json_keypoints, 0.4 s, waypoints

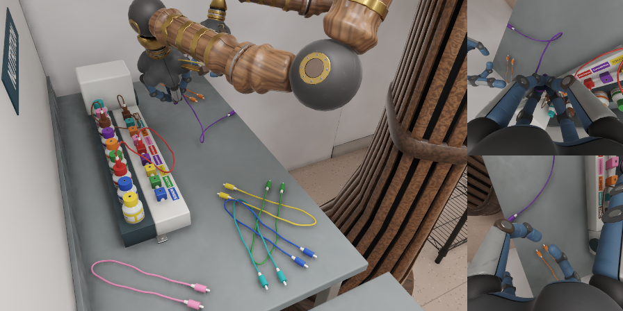R 579 -80 1007, 10 37 -92, 96 -27 -1, 26, tips 0 -23 163, 145 0 159, 0 23 163, -145 0 159. L 599 165 1060, 6 -42 -90, -64 68 -36, 0, tips 0 8 178, 9 0 178, 0 -12 178, -11 0 179. Base. Camera 220 988 1562, 19 -75 -63, -97 -24 1
{"right": {"points": [567.9, -124.1, 1117.7, 557.5, -73.3, 1007.2, 601.3, -85.8, 1006.7], "thumb": [0.0, -22.6, 163.0], "index": [144.5, 0.4, 158.9], "middle": [-0.2, 22.6, 162.9], "ring": [-144.9, -0.1, 158.7]}, "left": {"points": [591.3, 215.2, 1168.3, 592.6, 171.4, 1056.2, 605.5, 157.7, 1063.5], "thumb": [0.0, 8.3, 178.4], "index": [9.4, -0.2, 178.3], "middle": [0.3, -11.5, 178.4], "ring": [-11.0, -0.2, 179.1]}, "base": [0.0, 0.0, 0.000]}

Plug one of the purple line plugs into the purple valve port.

{"right": {"points": [500.9, -90.9, 1101.8, 493.2, -65.2, 982.6, 524.8, -99.1, 982.2], "thumb": [0.0, -23.2, 163.0], "index": [146.7, 0.3, 156.7], "middle": [-0.3, 23.5, 163.0], "ring": [-146.5, -0.1, 157.5]}, "left": {"points": [605.3, 281.9, 1158.2, 603.2, 271.7, 1038.2, 609.0, 252.9, 1041.4], "thumb": [0.0, -6.5, 169.2], "index": [-11.3, -0.4, 164.7], "middle": [0.3, 9.5, 164.4], "ring": [11.7, -0.4, 164.5]}, "base": [0.2, 0.1, 0.000]}
